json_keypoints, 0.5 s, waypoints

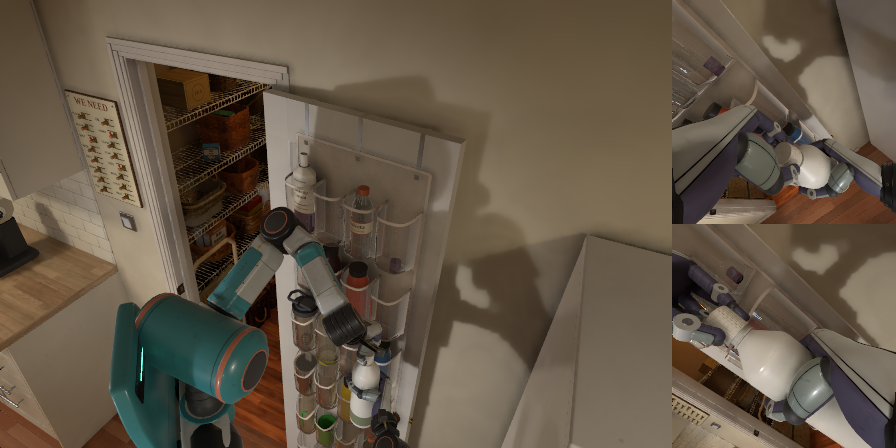R 402 123 1403, -50 87 1, 87 50 0, 44, tips 16 15 122, 22 83 124, 6 65 123, -13 71 120, -28 97 101. L 412 94 1502, 0 0 -100, -75 -66 0, 23, tips 16 -26 122, 24 -65 123, 7 -65 122, -7 -29 64, -17 -31 57. Camera 87 -592 2395, 27 79 -55, 95 -31 2
{"right": {"points": [461.7, 18.8, 1401.6, 373.8, 106.5, 1402.7, 429.3, 138.7, 1402.8], "thumb": [15.7, 14.7, 121.5], "index": [21.6, 83.2, 123.5], "middle": [5.7, 64.6, 123.3], "ring": [-12.6, 71.0, 119.9], "little": [-28.3, 97.4, 100.6]}, "left": {"points": [411.5, 94.0, 1622.4, 395.4, 79.6, 1502.4, 427.8, 108.3, 1502.4], "thumb": [15.9, -26.3, 121.8], "index": [24.4, -64.6, 123.0], "middle": [6.6, -64.5, 122.2], "ring": [-7.5, -28.9, 63.8], "little": [-17.2, -30.8, 56.6]}}

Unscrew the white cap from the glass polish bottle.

{"right": {"points": [464.8, 16.3, 1400.9, 383.7, 108.0, 1401.9, 426.1, 132.5, 1402.0], "thumb": [16.8, 46.9, 114.4], "index": [20.1, 65.0, 122.4], "middle": [4.9, 46.1, 115.3], "ring": [-12.6, 67.5, 119.3], "little": [-28.2, 97.4, 100.6]}, "left": {"points": [414.6, 91.1, 1621.5, 404.1, 81.7, 1501.6, 425.1, 100.3, 1501.5], "thumb": [18.5, -47.4, 114.8], "index": [21.6, -53.9, 120.0], "middle": [5.8, -54.7, 118.4], "ring": [-7.9, -28.3, 62.6], "little": [-16.4, -30.9, 57.5]}}
